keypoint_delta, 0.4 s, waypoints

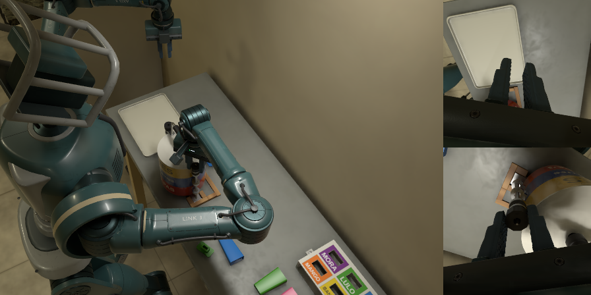R -31 1030 707, 0 100 0, -94 0 34, 26. L -146 967 1113, 0 100 0, 99 0 14, 16. Base. Camera 1214, 3 80 60, 100 -4 0

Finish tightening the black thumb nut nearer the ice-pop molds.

R500499500514500494487500506 L501500499498500500498500500 B500500500
